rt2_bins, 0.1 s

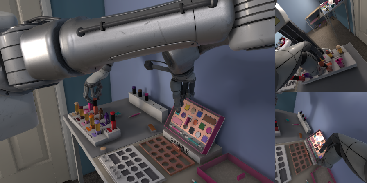R 524 -260 250, 0 0 -100, 92 39 -1, 14, tips 15 30 134, 16 72 136, 7 47 80, -11 43 71. L 525 238 120, 0 1 -100, 100 -1 0, 26, tips 15 -30 135, 26 -71 135, 7 -72 135, -11 -43 71. Camera -79 -683 614, 64 66 -39, 71 -71 -3

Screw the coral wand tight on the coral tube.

0 128 128 128 128 128 128 222 128 128 128 128 128 128 128 128 128 128 128 128 128 128 128 129 128 171 192 128 128 128 128 128 128 128 128 128 128 128 128
